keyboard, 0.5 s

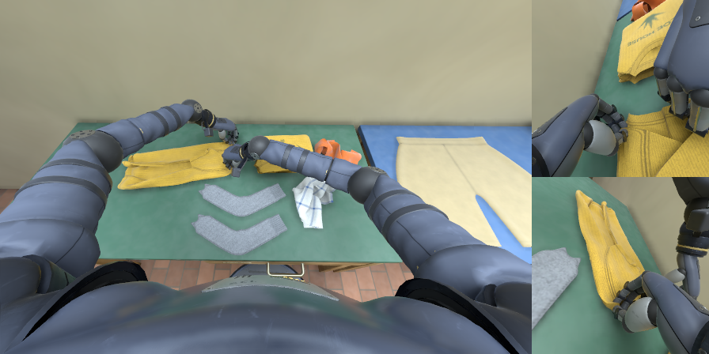R -132 594 413, -9 99 6, -85 -11 51, 0, tips 17 44 121, 22 59 125, 4 55 123, -12 55 122, -28 57 110. L -159 593 553, -1 100 -1, -87 -1 -49, 0, tips 17 -44 121, 21 -58 125, 4 -58 125, -12 -54 122, -28 -56 109. Base. Head 3 58. Camera 1410, 0 85 53, 100 0 0

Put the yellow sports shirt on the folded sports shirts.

R> d3 r16 s2 thumb 0 2 0 index 0 -2 -1 middle 0 -2 0 ring 0 -2 0 little 0 -2 0 L> d3 r16 w3 thumb 1 -1 -1 index -1 1 0 middle 1 2 0 ring 0 2 0 little 1 0 0
